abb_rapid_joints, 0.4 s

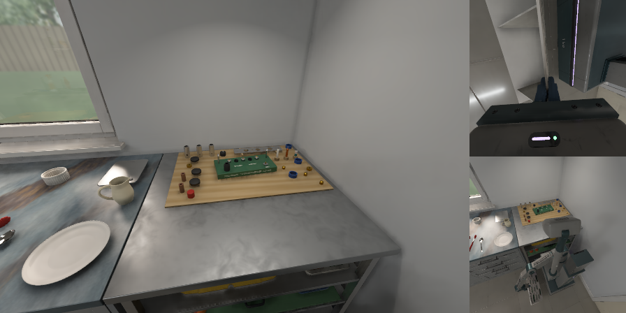R joints -94 102 15 47 -13 62 -76, -52 460 331, 0 -50 -87, 0 -87 50, 3. Torso joints 367. Base. Camera 13 138 1405, 87 -13 -48, -14 -99 0
MoveAbsJ [-94.3,102.5,14.8,46.6,-13.5,61.5,-75.5], vmax, fine, tool0;
g_MoveTo 2.8;
Set_torso [366.5];
Set_base [0.0,0.0,0.0];

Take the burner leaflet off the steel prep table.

MoveAbsJ [-94.2,101.7,14.7,47.5,-13.3,61.6,-75.5], vmax, fine, tool0;
g_MoveTo 0.0;
Set_torso [319.9];
Set_base [-0.1,0.0,0.0];
